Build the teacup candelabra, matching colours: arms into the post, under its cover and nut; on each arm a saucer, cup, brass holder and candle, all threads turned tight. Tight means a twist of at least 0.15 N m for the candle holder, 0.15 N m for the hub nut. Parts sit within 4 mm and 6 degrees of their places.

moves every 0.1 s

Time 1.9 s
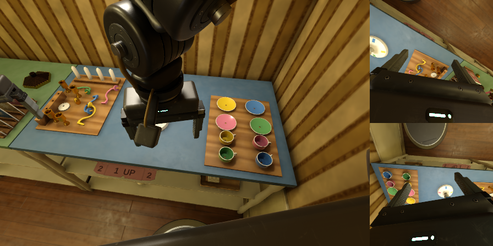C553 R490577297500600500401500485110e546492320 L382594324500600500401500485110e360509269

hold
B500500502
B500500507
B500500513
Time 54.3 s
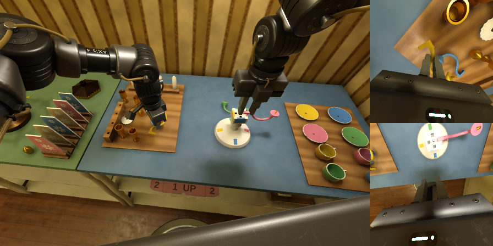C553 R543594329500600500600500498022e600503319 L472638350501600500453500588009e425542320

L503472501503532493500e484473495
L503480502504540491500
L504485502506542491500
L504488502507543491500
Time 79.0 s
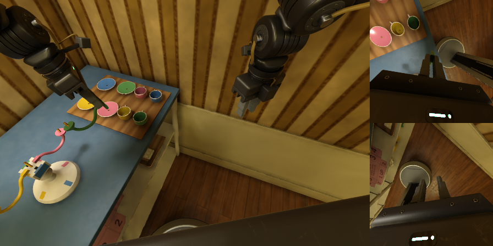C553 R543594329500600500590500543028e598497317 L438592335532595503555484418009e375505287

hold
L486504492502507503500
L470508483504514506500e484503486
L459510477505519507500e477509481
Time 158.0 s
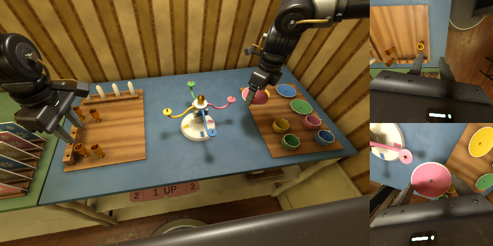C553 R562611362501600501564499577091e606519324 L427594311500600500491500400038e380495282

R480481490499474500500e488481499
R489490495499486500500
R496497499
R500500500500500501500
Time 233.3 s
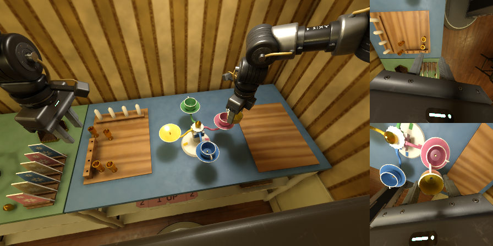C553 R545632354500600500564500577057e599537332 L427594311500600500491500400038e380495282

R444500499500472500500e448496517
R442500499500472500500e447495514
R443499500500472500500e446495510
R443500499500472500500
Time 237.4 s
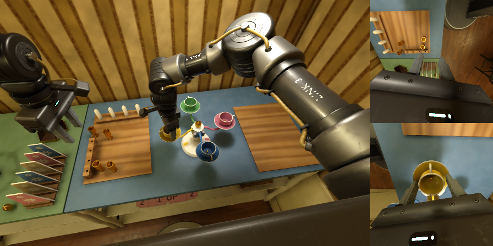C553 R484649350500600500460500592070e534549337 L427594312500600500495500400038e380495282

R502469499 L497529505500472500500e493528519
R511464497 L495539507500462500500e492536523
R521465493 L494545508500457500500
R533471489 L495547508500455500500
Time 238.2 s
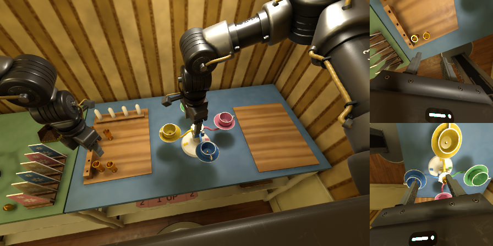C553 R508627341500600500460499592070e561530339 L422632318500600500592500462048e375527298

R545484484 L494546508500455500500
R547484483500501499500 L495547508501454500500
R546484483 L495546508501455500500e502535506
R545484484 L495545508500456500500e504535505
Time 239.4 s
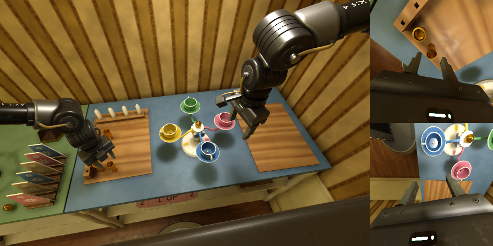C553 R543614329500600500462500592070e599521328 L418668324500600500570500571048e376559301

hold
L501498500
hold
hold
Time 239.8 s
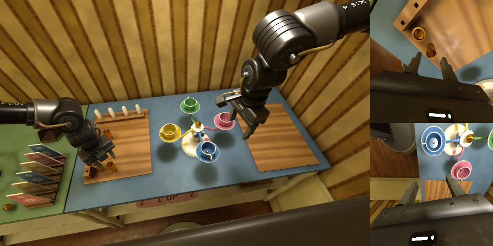C553 R543614329500600500462500592070e598521329 L419667324500600500570500571048e376559301

hold
L501509499
L501519499
L500523499
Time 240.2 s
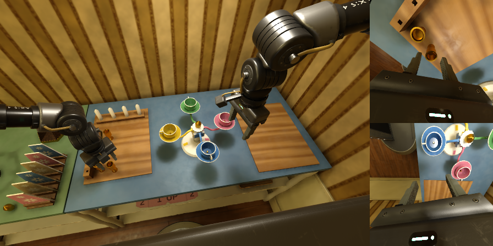C553 R543614329500600500462500592070e598521329 L419672324500600500570500571048e377562302

L500520500500499500500
L500515500
L500509500
hold
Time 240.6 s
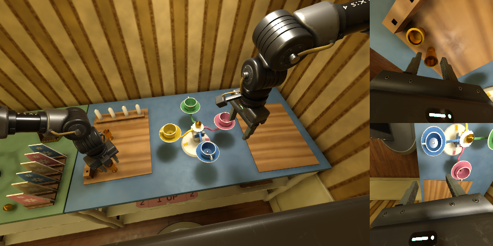C553 R543614329500600500462500592070e598521329 L419678324500600500570500572048e379567302

hold
L500500500500500500460
L500500500500500500460
L500500500500500500460
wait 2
L500500500500500500460
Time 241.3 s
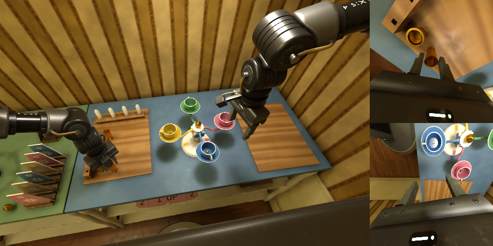C553 R543614329500600500462500592070e598521329 L419678324500600500570500572031e379567302

L500500500500500500469
hold
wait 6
L500485500e499487502
L501469502500497500500
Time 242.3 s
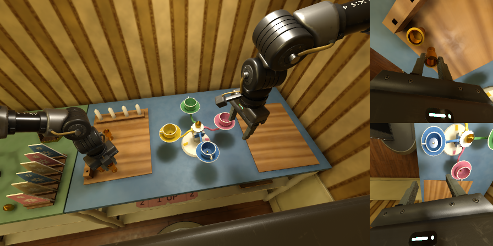C553 R543614329500600500462500592070e599521328 L419676324500600500570500572031e378565302

L507458509500486500500
L513455516500474500500
L517453521500468500500
L518452523499466500500e513472511
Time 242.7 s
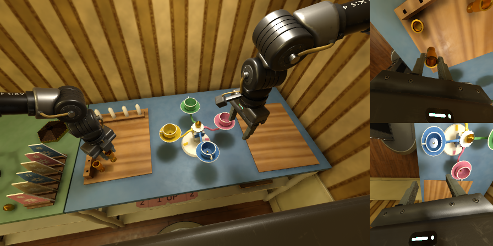C553 R543614329500600500462500592070e599521329 L423657330500600501543499590031e379554304

Re501500500 L518453522499465500500e516472511
L518453522500465500500
L518453522500465500500
L517455521500467500500e521468509
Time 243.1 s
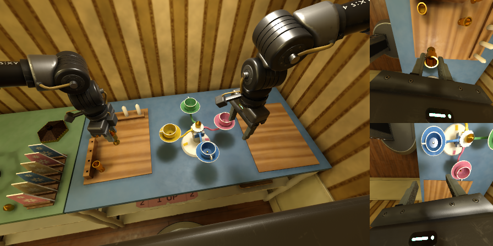C553 R543615329500600500462500592070e598521329 L431637339500600500494500600031e385543308

L515461519500471500500e520467507
L511470514500478500500e515475504
L506483508500487500500e509486502
Le505492501
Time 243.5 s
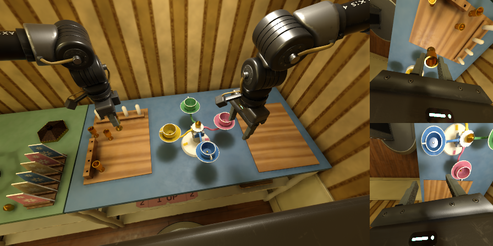C553 R543614329500600500462500592070e598521328 L436624345500600500462500592031e391532310

hold
hold
hold
hold
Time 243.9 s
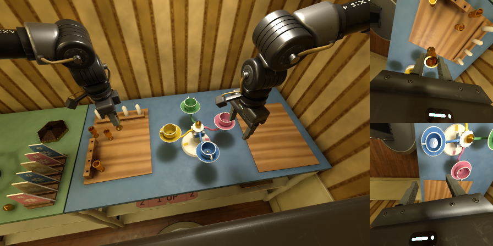C553 R543615329500600500462500592070e599521329 L436624345500600500461500592031e392532310

B500500497
B500500488
B500500474
R502500499 L502499500 B500500461
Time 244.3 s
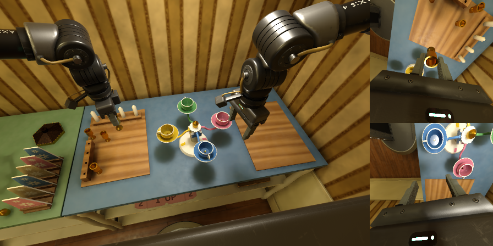C553 R543614329500600500462500592070e599521329 L436625345500600500461500592031e393532310

B500500450
L503499501 B500500440
B500500434
L501500500 B500500428
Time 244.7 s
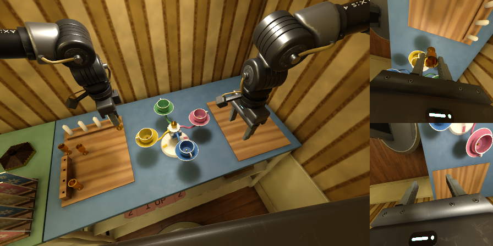C553 R543615329500600500462500592070e599521328 L436624346500600500461500592031e392532310

B500500427
B500500425
R501500499 B500500429
B500500433
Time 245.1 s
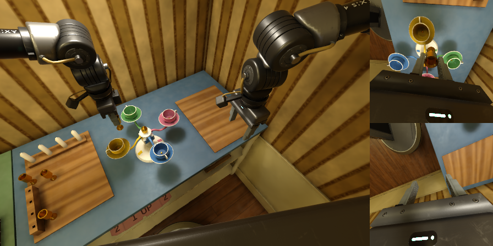C553 R543615329500600500462500592070e599521328 L436624346500600500461500592031e393532310

B500500442
R499499500 B500500451
L498500499 B500500461
L498500499 B500500474
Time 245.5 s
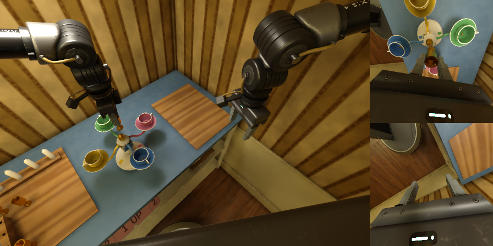C553 R543615329500600500462500592070e599521328 L436624346500600500461500592031e392532310

R498500500 L498500499 B500500488
L497500499
hold
hold
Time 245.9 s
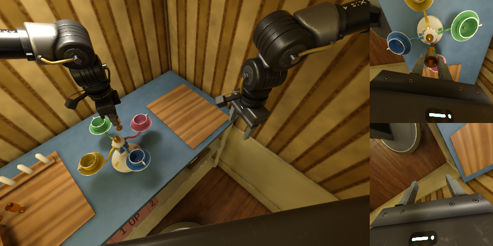C553 R543615329500600500462500592070e599521329 L436625345500600500461500592031e392532310

hold
L502499500
hold
hold
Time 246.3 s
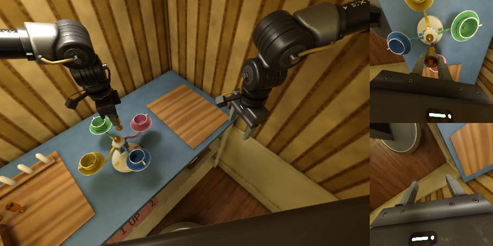C553 R543615329500600500462500592070e598521329 L436624345500600500461500592031e392532310

hold
L508502510500485500500
L517504520500469500500
L522505526500461500500e531504514
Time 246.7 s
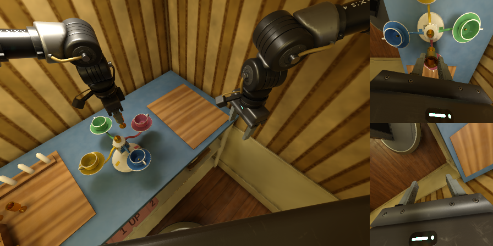C553 R543614329500600500462500592070e599521329 L439625350500600500442500582031e397534313

L523505529500458500500e535504514
L523505530501456500500e534511513
L523506528501456499500e534517512
L519505525501462500500e533509509
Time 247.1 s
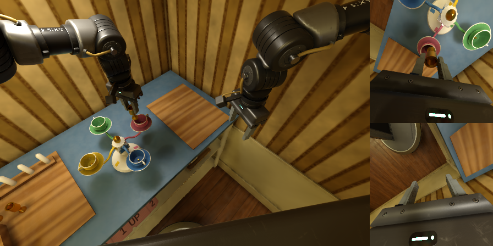C553 R543615329500600500462500592070e598521328 L449628362500600500405500531031e411538318

L516504520500469500500e532505507
L510501512501482500500e517502503
hold
hold
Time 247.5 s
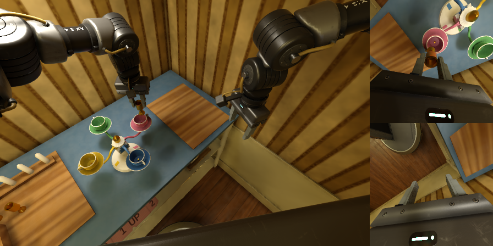C553 R543614329500600500462500592070e598520328 L453628367500600501400500502031e419539319

hold
L499500500
hold
L499504497499491500500
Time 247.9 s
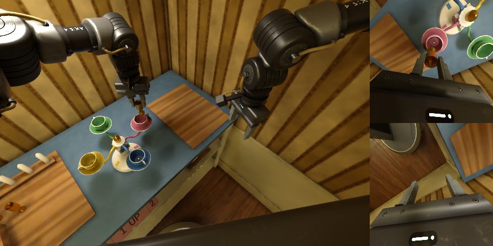C553 R543614329500600500462500592070e599520328 L453628367500600501400500503031e420539319

L495512492499475500500
L493518490500470500500
L493521492500476500500
L496519495500486500500
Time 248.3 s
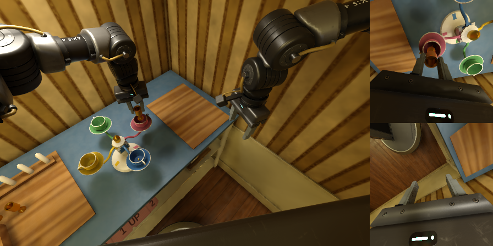C553 R543614329500600500462500592070e599520328 L451635364500600500405500468031e416546319

L499514498500494500500
L501509500
L501506500
L500505499
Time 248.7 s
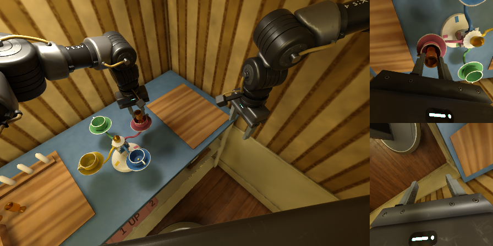C553 R543614329500600500462500592070e598520328 L451640364500600500407500463031e415549319

L499504500
L499503500
hold
hold
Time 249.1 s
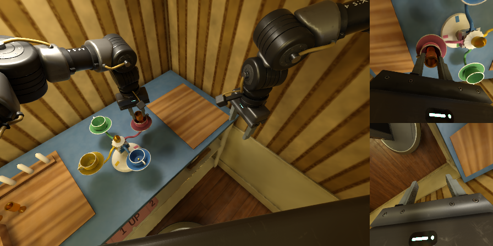C553 R543614329500600500462500592070e599520328 L451641364500600500407500463031e416550319

hold
L500501500
L500503500500504500500
L500502500500523500500e503493500
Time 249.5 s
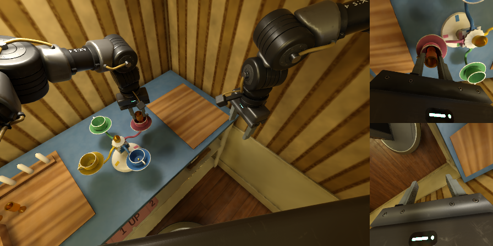C553 R543614329500600500462500592070e599520328 L451642364499600500405499469031e416550319

L500502500500543500500
L499501500500554500500
L500501500500557500500e505487501
L500501500500557500500
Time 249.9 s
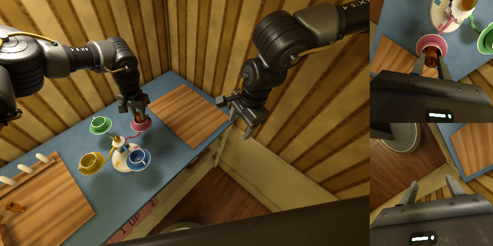C553 R543615329500600500462500592070e599521329 L451643364500600500410500544031e418546320

L500501500500555500500
L500500500500557501500
L500500500500557501500e503495500
L500500500500556501500e501499500
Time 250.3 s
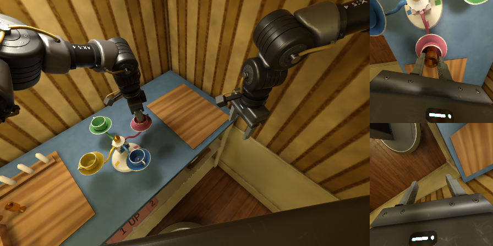C553 R543614329500600500462500592070e598520329 L451642364500600499472501596031e420541320

L500500500500555500500e499499500
L501500500501556500500e499499500
L501500500501557500500e499500500
L501501500501556500500e499500500
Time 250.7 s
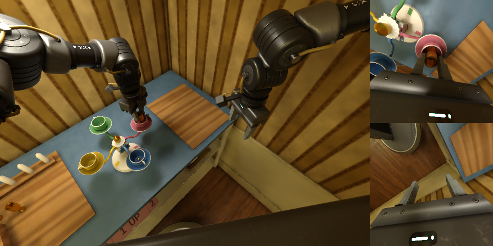C553 R543614329500600500462500592070e599521328 L451642364500600499551501586031e420542320

L501501500501556500500e499500500
L501500500500557500500e498500500
L501500499500556499500e497501500
L501500499500557499500e496500500
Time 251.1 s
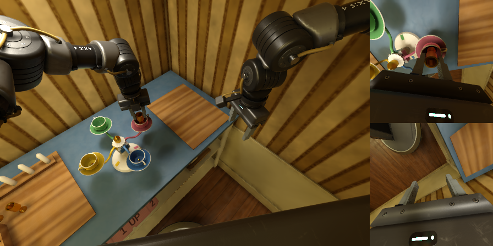C553 R543615329500600500462500592070e599522329 L452643364500600500598500521031e420543320

L500500499500557499500e497499499
L500500499500556500500e497499499
L500500499500556500500
L499499499500556500500e499497500
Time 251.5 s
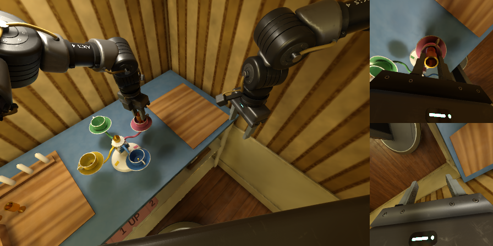C553 R543614329500600500462500592070e599520328 L452642363500600500582500442031e420540320

L499499499500557500500e497499500
L498499499500556500500e498501500
L498498500500556500500e499499500
L498498500500557500500e500498500
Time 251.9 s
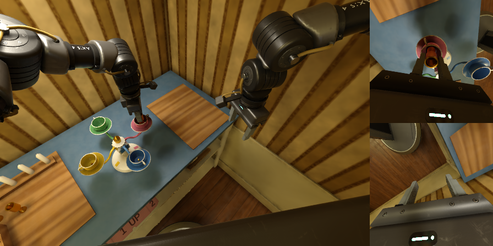C553 R543615329500600500462500592070e598521328 L451643363500600499513499401031e419542319

L498497500501557500500e498498499
L499497500501557500500
L499496500500552501500
L499496500500533501500
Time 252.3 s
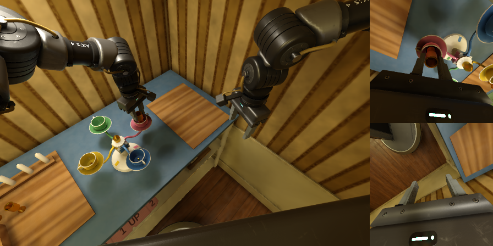C553 R543613329500600500462500592070e599520328 L451641363500600500441500420031e421538319

L499496500500512500500
L499497500500502500500
hold
L500497500500500500510
L500497499500500500509
